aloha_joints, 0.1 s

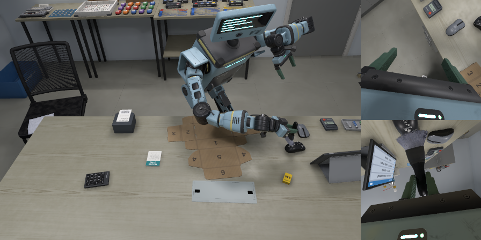R joints 104 33 -65 71 -65 48 -50, 701 -92 156, 33 84 -44, -93 37 1, 24. L joints 152 34 -90 125 -86 108 -87, 440 168 277, 41 30 -86, 16 -95 -26, 110. Torso joints 316. Base. Camera 1235 -1120 1169, -63 41 -66, 59 81 -6
[2.660, 0.591, -1.566, 2.180, -1.493, 1.880, -1.515, 1.00, 1.814, 0.574, -1.133, 1.237, -1.142, 0.843, -0.871, 0.22, 0.316, 0.000, 0.000, 0.000]

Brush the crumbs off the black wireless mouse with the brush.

[2.660, 0.590, -1.567, 2.179, -1.492, 1.881, -1.516, 1.00, 1.748, 0.522, -1.093, 1.155, -1.108, 0.823, -0.993, 0.00, 0.316, 0.000, 0.000, 0.000]
